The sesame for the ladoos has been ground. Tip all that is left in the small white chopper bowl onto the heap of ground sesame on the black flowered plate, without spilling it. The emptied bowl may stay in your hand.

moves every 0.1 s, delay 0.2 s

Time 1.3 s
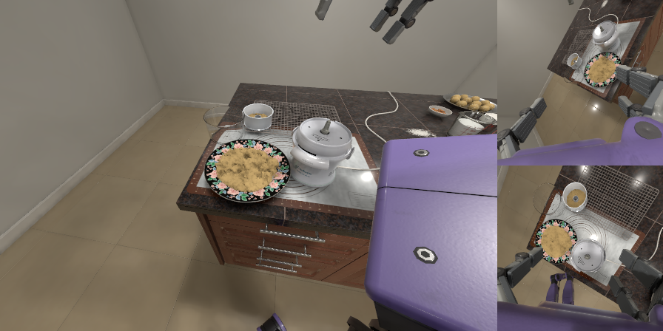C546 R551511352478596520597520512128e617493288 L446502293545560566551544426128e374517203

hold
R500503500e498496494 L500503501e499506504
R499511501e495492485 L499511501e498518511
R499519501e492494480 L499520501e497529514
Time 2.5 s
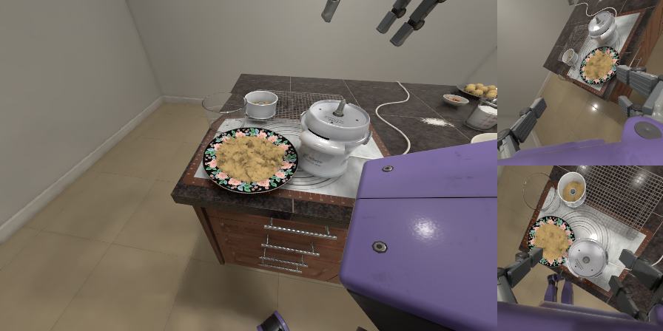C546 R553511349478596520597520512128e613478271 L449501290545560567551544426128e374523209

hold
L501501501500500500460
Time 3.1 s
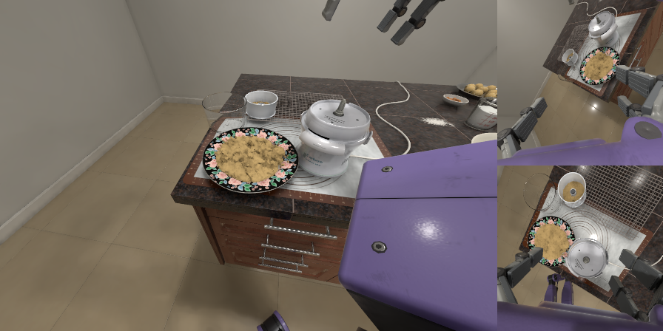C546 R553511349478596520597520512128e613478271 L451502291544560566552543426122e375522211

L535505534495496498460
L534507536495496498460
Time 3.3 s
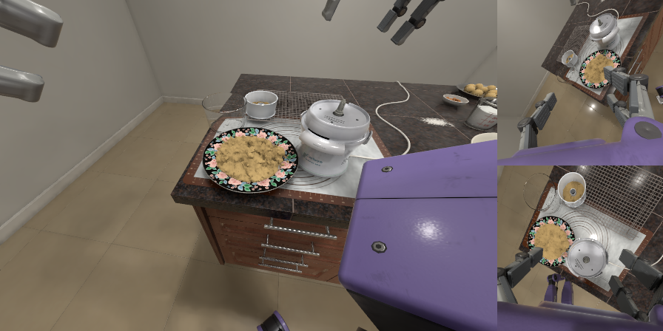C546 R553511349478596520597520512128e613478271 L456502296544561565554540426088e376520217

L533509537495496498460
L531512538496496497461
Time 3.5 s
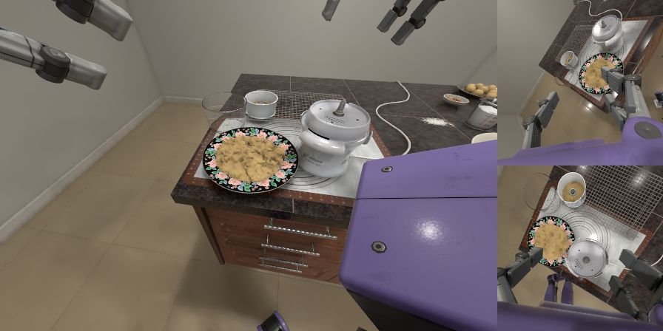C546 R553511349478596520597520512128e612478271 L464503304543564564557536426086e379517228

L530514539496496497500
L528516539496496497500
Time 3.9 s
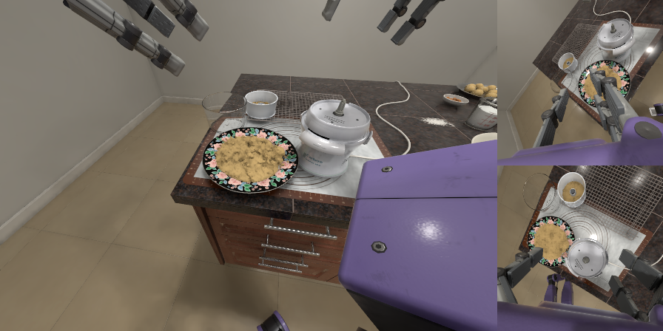C546 R553511349478596520597520512128e612478271 L478509321542567561562528427048e389514247

L524521540496496498500
L524522540496496497500
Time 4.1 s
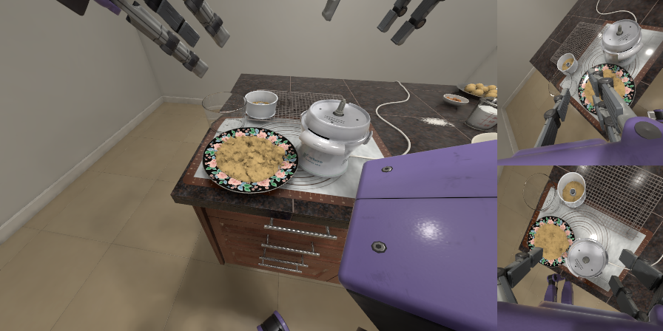C546 R553511349478596520597520512128e612478271 L484513329541569560564525428041e394514255

L523524539497496497500
L522525538497497498500
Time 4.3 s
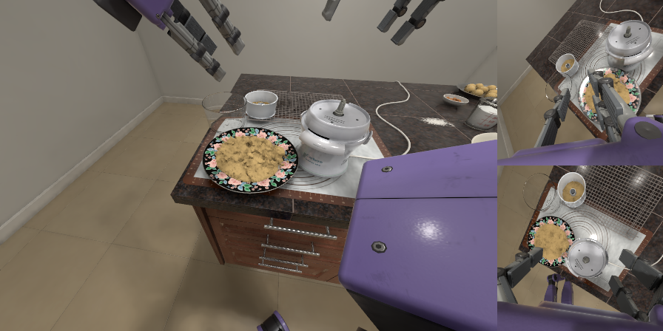C546 R553511349478596520597520512128e612478271 L489518338540570559567521429041e400515262

L522526538497497498500
L522527538497496498500
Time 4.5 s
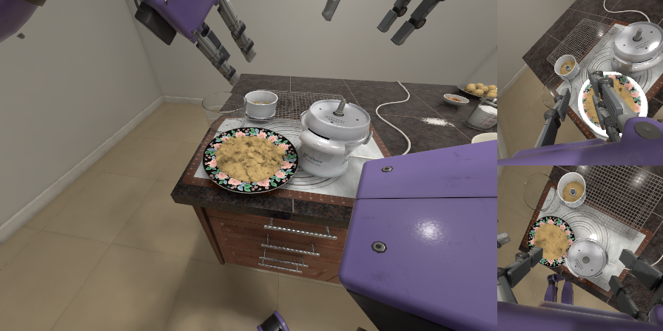C546 R553511349478596520597520512128e612478271 L494523346540571558569518430042e405517268

L521529537497496498500
L521529537496497498500
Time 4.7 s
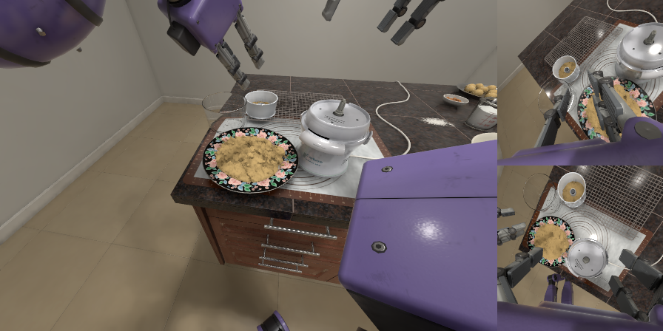C546 R553511349478596520597520512128e612478271 L499529355539573556571515431042e411519273

L521530536497497498500
L521531534497497498500
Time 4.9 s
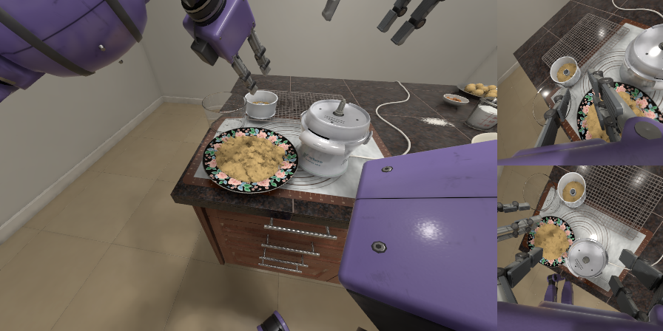C546 R553511349478596520597520512128e612478271 L504535363539574555573512432042e418521278

L519528531497497498500
L516524526498497498500
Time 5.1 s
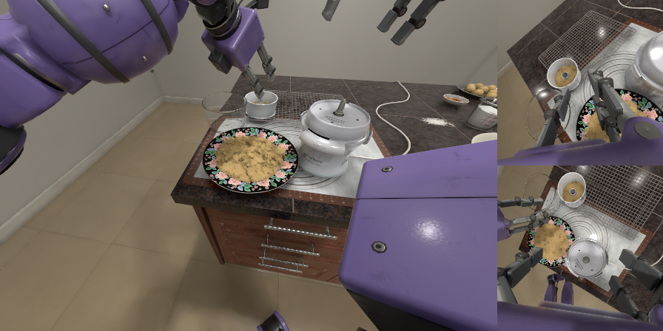C546 R553511349478596520597520512128e612478271 L509542370539575554574509434042e425523282

L511517518
L506512511500499499500
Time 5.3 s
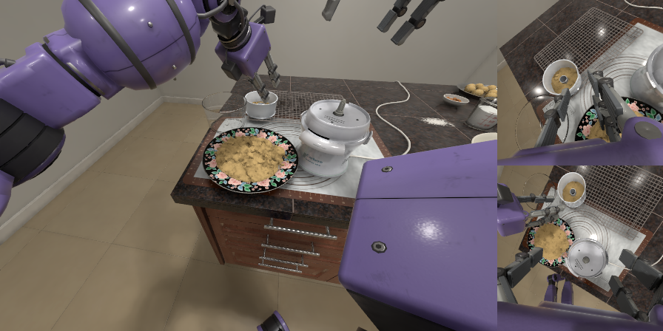C546 R553511349478596520597520512128e612478271 L513547377539576552576506435041e432525285

L502505505500499499500
hold
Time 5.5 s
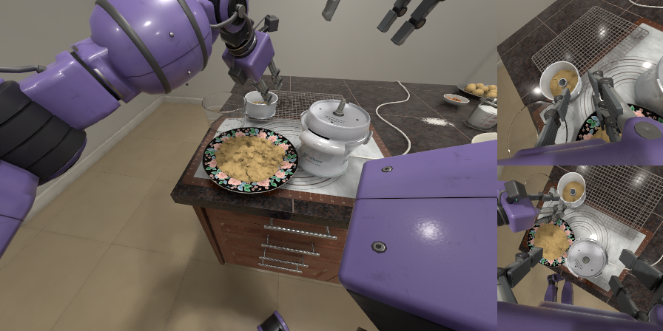C546 R553511349478596520597520512128e612478271 L515551380539576552576506436041e437527287

L500500500
hold
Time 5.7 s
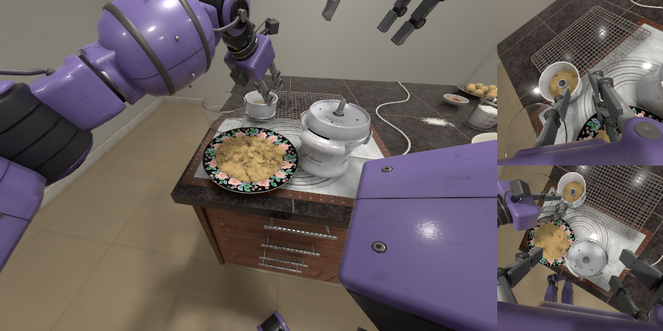C546 R553511349478596520597520512128e612478271 L516552381539576552577505436041e438528287

L500501501
L503506505
L507512510
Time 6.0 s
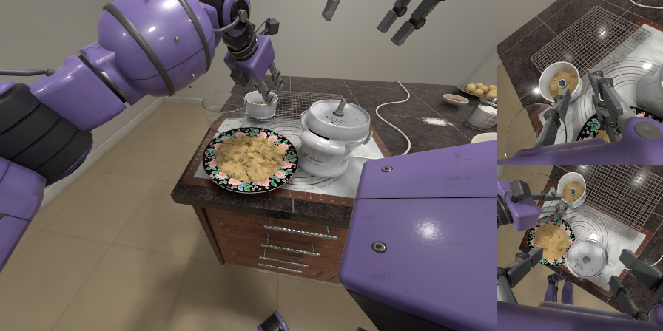C546 R553511349478596519597520512128e612478271 L516552381539576553577505436042e438528288

L510518514
L512521516
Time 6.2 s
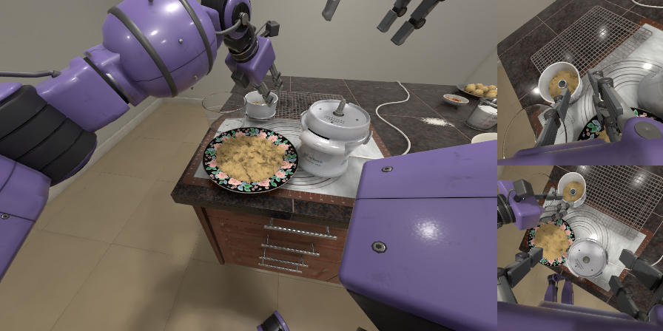C546 R553511349478596520597520512128e613478271 L517554382539576552577505436042e439528288

L512523517
L512523516
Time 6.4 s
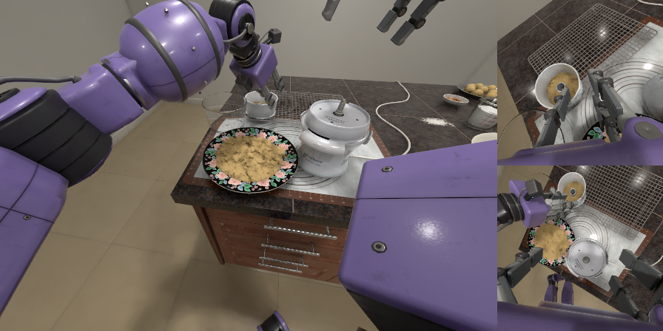C546 R553511349478596520597520512128e612478271 L519558386539576552577505436041e443530289

L510521514
L509518513
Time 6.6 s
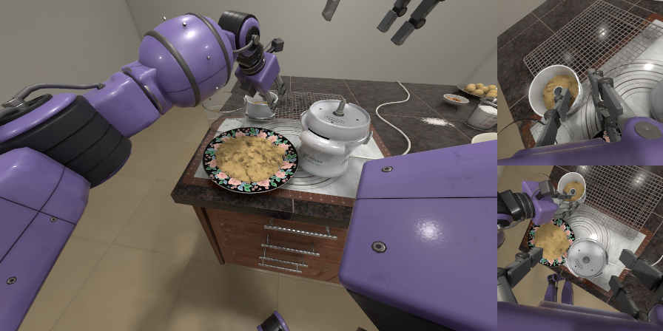C546 R553511349478596520597520512128e612478271 L522563389539576552577505436041e448532290

L506513509
L504508505
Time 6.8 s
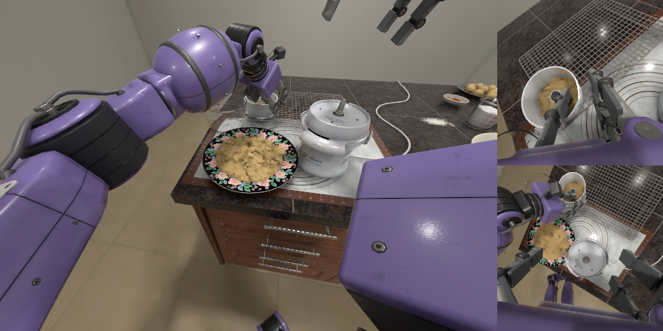C546 R553511349478596520597520512128e612478271 L524567392539576552577505436041e453534291

hold
hold
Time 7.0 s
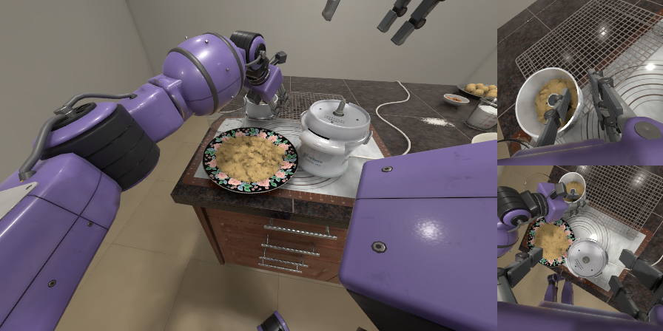C546 R553511349478596520597520512128e612478271 L525570394539576552577505436042e456535291

L500500500500499500460
L500500500500499500460
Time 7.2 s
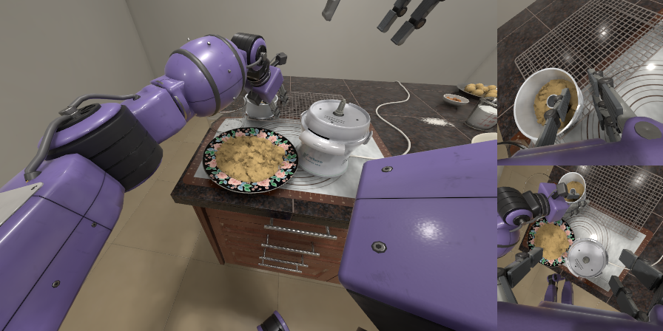C546 R553511349478596520597520512128e612478271 L525570394539576552577505436042e457535291

L500500500500500500460
hold
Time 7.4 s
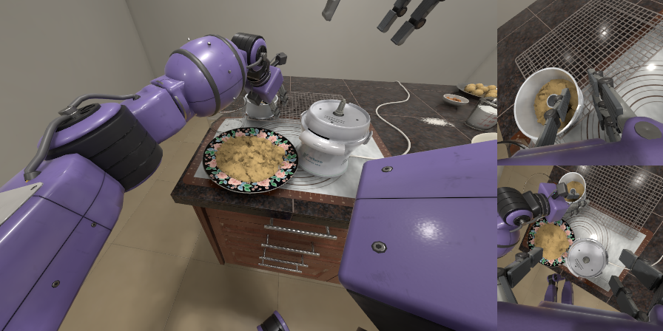C546 R553511349478596520597520512128e612478271 L525570394538576553577505437042e457535291

L500500500500500500470
hold
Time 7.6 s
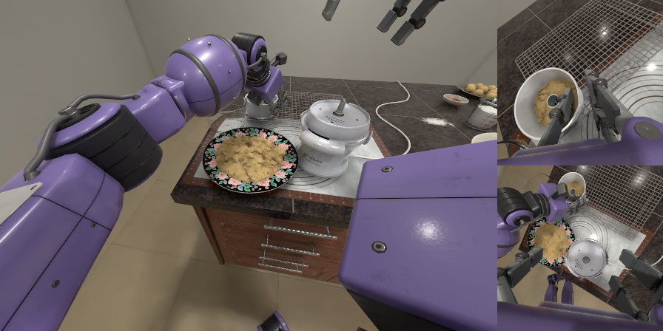C546 R553511349478596519597520512128e612478271 L525570394538576553577505437021e457535291

hold
hold
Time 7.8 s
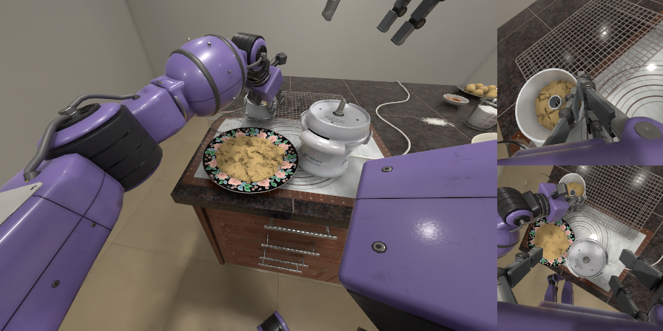C546 R553511349478596519597520512128e612478271 L525570394538576553577505437005e457535291

hold
hold
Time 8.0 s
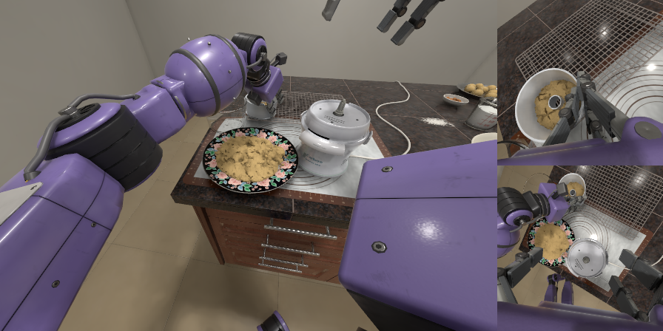C546 R553511349478596519597520512128e612478271 L525570394538576553577505437004e457535291

L501494500500501501500
L501487500
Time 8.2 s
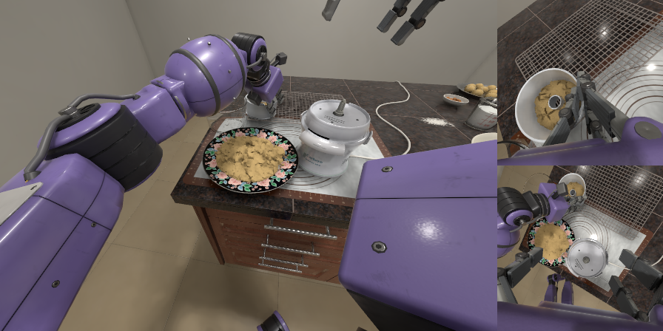C546 R553511349478596519597520512128e612478271 L525570394538576553577505437004e457535291

L501475499
L502466497
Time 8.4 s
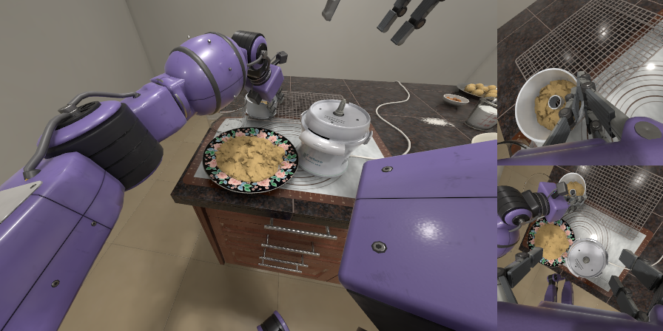C546 R553511349478596519597520512128e613478271 L526569394538576552577505436004e458534291

L501461494
L499462490
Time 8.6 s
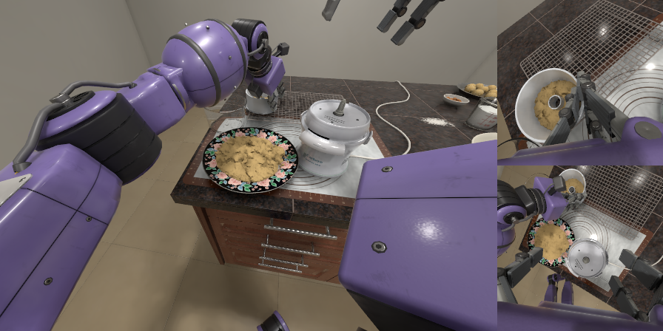C546 R553511349478596519597520512128e612478271 L526563394538576552577505436004e458531291

L497463486
L497466482
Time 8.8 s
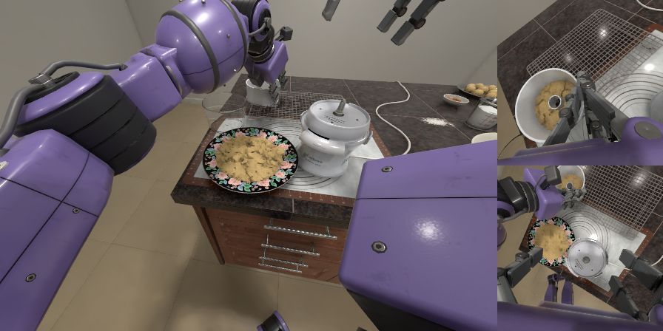C546 R553511349478596519597520512128e612478271 L526554392538576552577506436004e458527291

L496475482
L496484485
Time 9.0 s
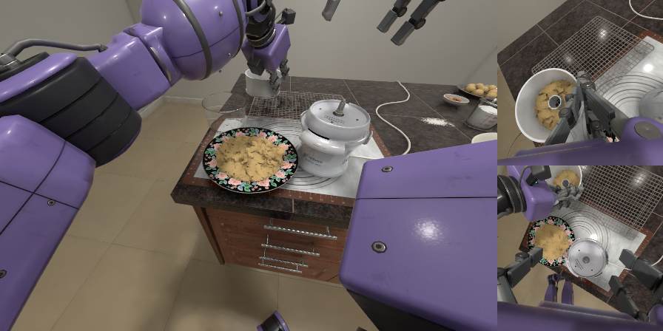C546 R553511349478596519597520512128e612478271 L525546389538576552577506436004e455522291

L498492492
R500500500
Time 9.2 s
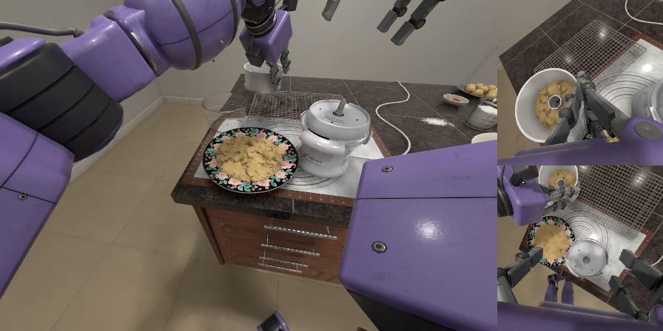C546 R553511349478596519597520512128e612478271 L525542385538576552577506436004e452520290

hold
hold
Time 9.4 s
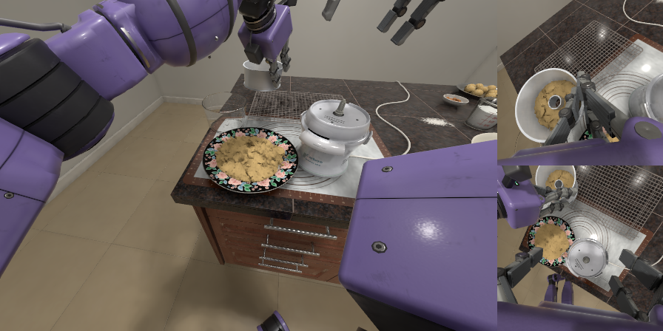C546 R553511349478596519597520512128e613478271 L524540384538576552577505436004e450519289

L498496494501501500500
L496492486500502499500
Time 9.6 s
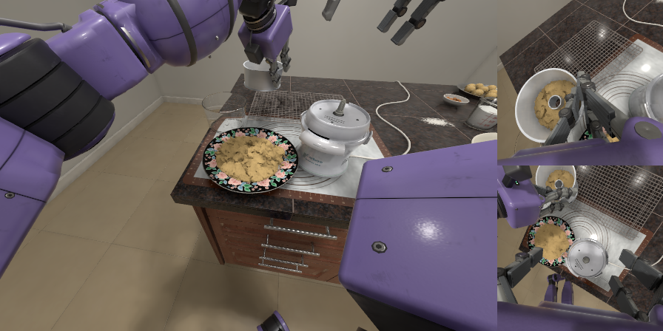C546 R553511349478596519597520512128e612478271 L524540384538576552577505436004e450519289

L492487473499504498500
L490485461497505496500
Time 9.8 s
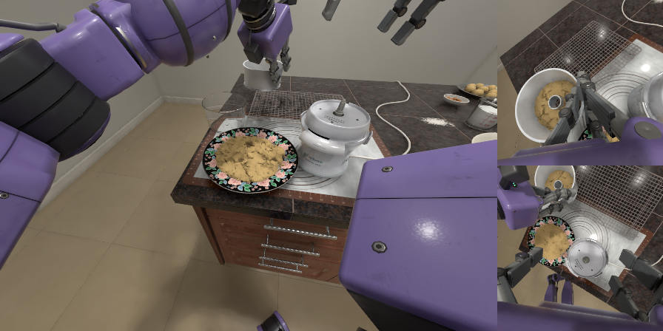C546 R553511349478596519597520512128e612478271 L524539382539576552576506435004e448519289

L488488454496506495500
L488493451495507495500
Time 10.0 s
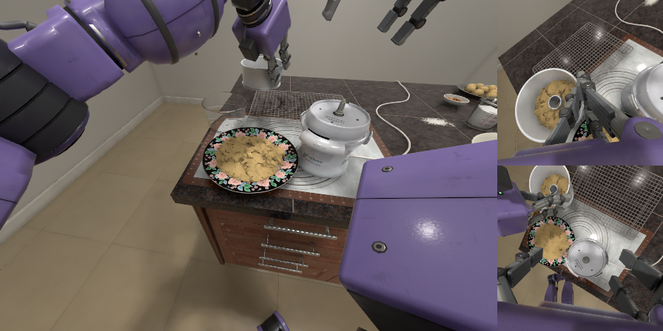C546 R553511349478596519597520512128e612478271 L522536375542575550574503433004e443519288

L489498449493507494500
L490501449492506493500
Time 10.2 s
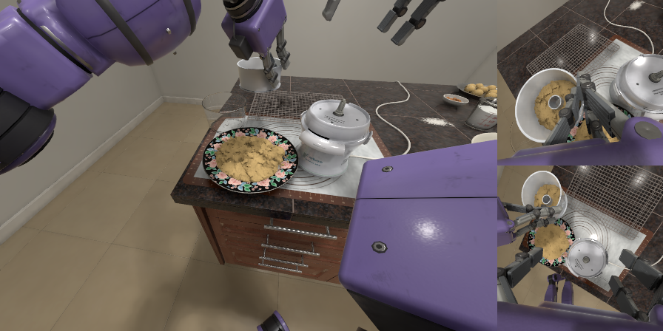C546 R553511349478596519597520512128e613478271 L519534365547575546571498430004e434520286

L492504449491506492500
L494507449489506491500
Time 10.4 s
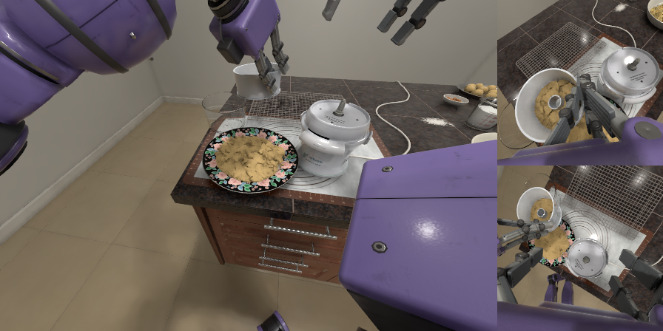C546 R553511349478596519597520512128e613478271 L517534354553575540568491427004e426523282

L496509450487506490500
L498509454486505489500
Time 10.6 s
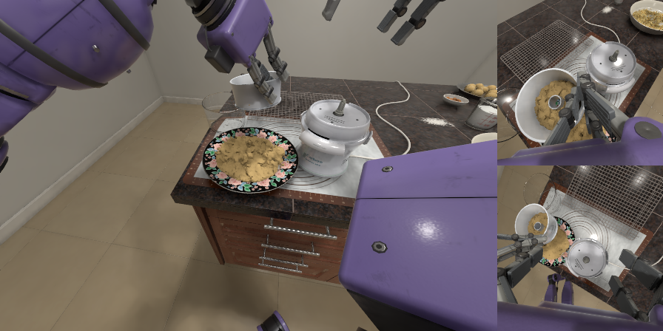C546 R553511349478596519597520512128e613478271 L515535342559573533564482425004e419527279

L500508461486504489500
L502506468485504489500
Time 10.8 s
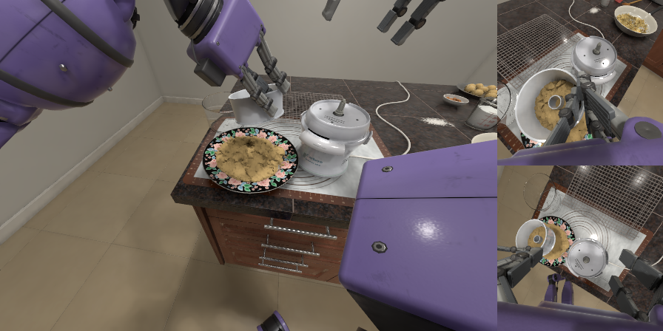C546 R553511349478596519597520512128e613478271 L514537332566571524559470425004e414532276

L503504476485503489500
L503502484484502489500
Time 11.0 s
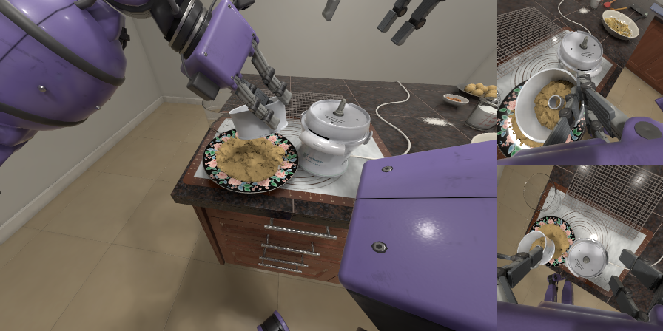C546 R553511349478596519597520512128e613478271 L514538324572568515554458427004e411538273

L502499490484501489500
L500497496485500490500
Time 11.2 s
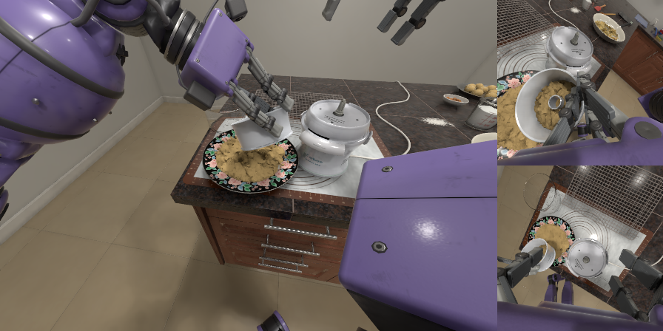C546 R553511349478596519597520512128e613478271 L515539319578563506549445432004e410543272

L498495503485499490500
L496494509485497490500
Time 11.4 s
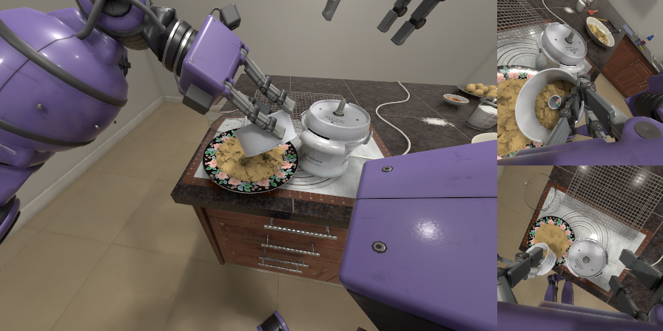C546 R553511349478596519597520512128e613478271 L515539317583556498544434439004e410548271

L495496513485496491500
L494497514485496491500
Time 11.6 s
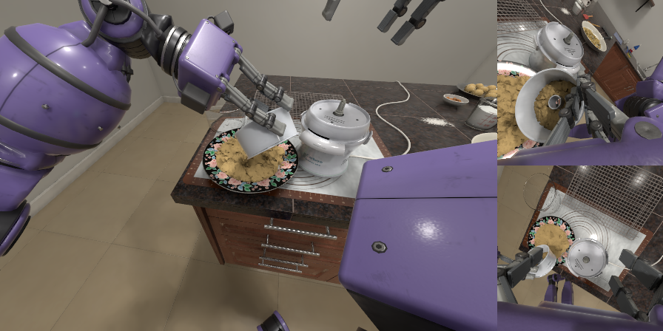C546 R553511349478596520597520512128e612478271 L514537318587549493539424448004e411551271

L493498514485496490500
L492499514486495490500
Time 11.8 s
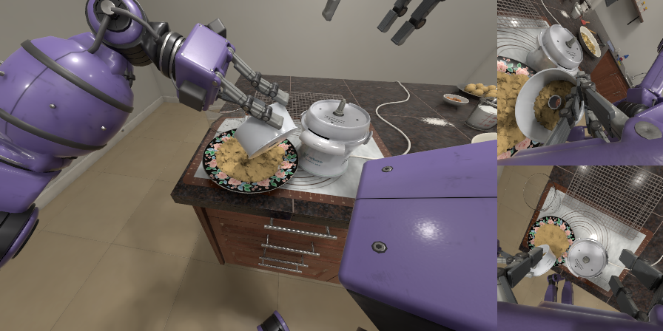C546 R553511349478596520597520512128e613478271 L513537321590542490535416459004e412553271

L491500515486495490500
L491501515486495490500
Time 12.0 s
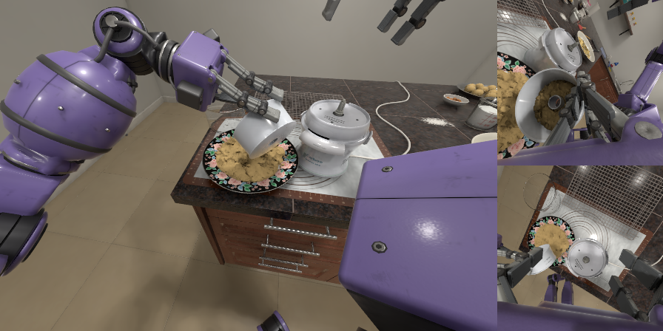C546 R553511349478596520597520512128e612478271 L512536324593534489530409470004e412556271

L491502515485495490500
L491502515485495490500
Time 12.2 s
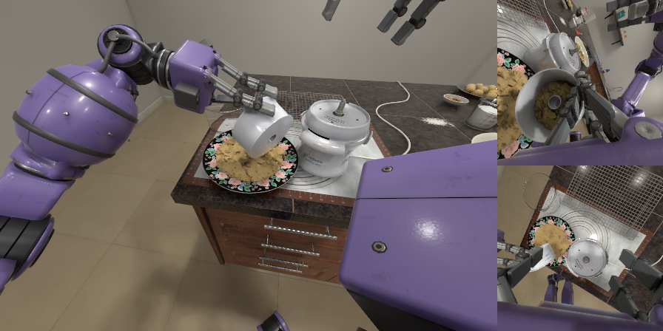C546 R553511349478596520597520512128e613478271 L509536328596526489523405481004e413560270

L490502514486496490500
L489502514486496490500
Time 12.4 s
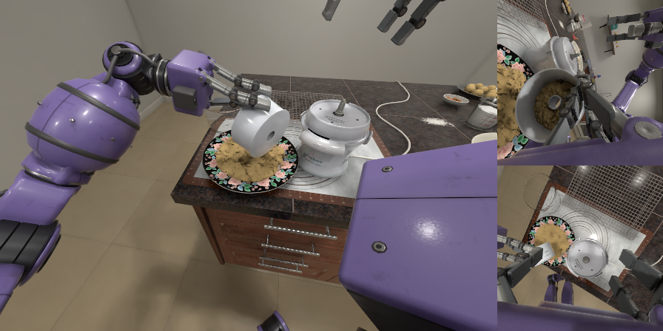C546 R553511349478596520597520512128e612478271 L507537331598517490516402493004e414563269

L488501515485496490500
L488500514485497490500
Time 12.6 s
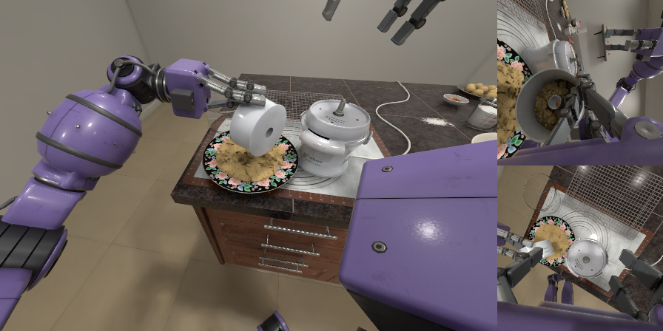C546 R553511349478596520597520512128e612478271 L505537334599508492509400504004e414566269

L488500513486498489500
L488499513485498489500
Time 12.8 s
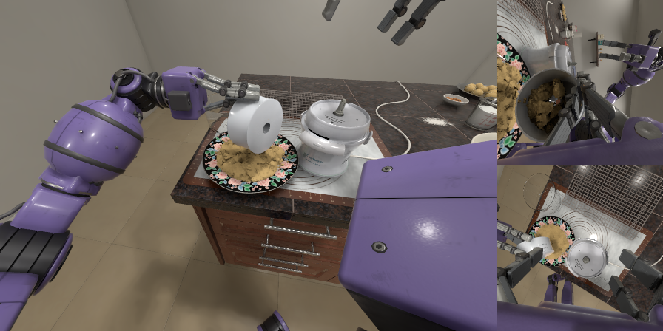C546 R553511349478596520597520512128e613478271 L502538338600500494501401516004e415569268

L488499513485498490500
L488500513485498490500
